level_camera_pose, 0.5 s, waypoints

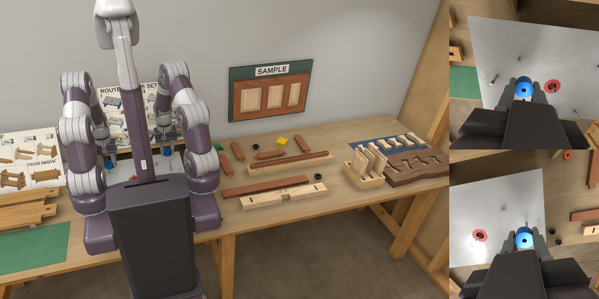R -253 910 1198, -1 100 0, 96 0 29, 34. L -502 934 1132, 0 100 0, 98 0 19, 35. Base. Camera 1173, 0 60 80, 100 -1 0
R437728550499600500596500529034 L374734533500600500598500519035 B500500500

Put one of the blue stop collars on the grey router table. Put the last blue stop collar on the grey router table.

R437727549499600501596501529001 L375733532500600500598500519025 B548516499
